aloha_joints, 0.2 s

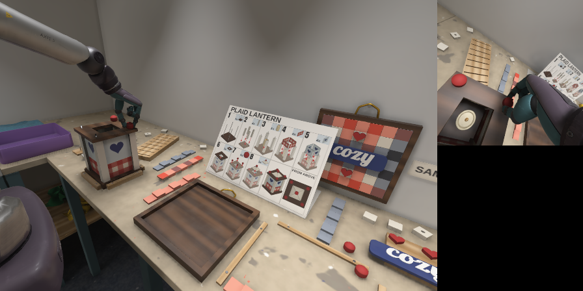R joints -90 38 -61 97 18 39 33, 459 335 212, -10 1 -99, 99 -4 -10, 8, tips 16 31 124, 15 63 125, 7 45 63, -10 43 56, -22 42 51. Torso joints 675. Base. Camera 152 -400 466, 67 62 -41, 69 -72 4
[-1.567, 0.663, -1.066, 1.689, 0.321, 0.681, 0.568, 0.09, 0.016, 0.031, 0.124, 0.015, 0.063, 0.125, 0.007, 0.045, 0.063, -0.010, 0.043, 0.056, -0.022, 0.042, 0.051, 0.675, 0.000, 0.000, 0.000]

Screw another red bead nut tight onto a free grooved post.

[-1.622, 0.828, -1.198, 1.582, 0.347, 0.919, 0.942, 0.00, 0.024, 0.072, 0.102, 0.024, 0.022, 0.102, 0.007, 0.045, 0.064, -0.010, 0.043, 0.057, -0.022, 0.042, 0.051, 0.675, 0.000, 0.000, 0.000]
